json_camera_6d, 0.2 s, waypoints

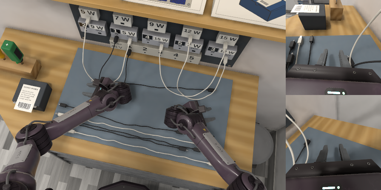R 279 81 1193, 79 -1 62, 28 90 -34, 34. L -238 -23 1236, -76 -9 64, 38 -86 33, 34. Base. Camera 1202, 0 -36 -93
{"right": {"position": [0.279, 0.081, 1.193], "rotation": [0.552, -0.436, -0.711, 0.278, 0.900, -0.336], "gripper": 0.034}, "left": {"position": [-0.238, -0.023, 1.236], "rotation": [-0.523, -0.495, -0.694, 0.376, -0.865, 0.334], "gripper": 0.034}, "base": [0.000, 0.000, 0.000]}

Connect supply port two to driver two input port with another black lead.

{"right": {"position": [0.301, 0.077, 1.210], "rotation": [0.554, -0.432, -0.712, 0.269, 0.902, -0.338], "gripper": 0.034}, "left": {"position": [-0.242, -0.028, 1.248], "rotation": [-0.531, -0.488, -0.692, 0.365, -0.869, 0.333], "gripper": 0.034}, "base": [0.000, 0.000, 0.000]}
